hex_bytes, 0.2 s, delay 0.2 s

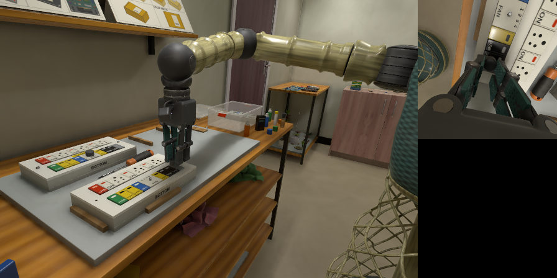R -69 262 599, 1 100 1, -84 1 54, 20. Base. Camera 1138, 2 34 94, 100 -5 0

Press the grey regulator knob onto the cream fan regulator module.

8F6819804800800800E7F800800800
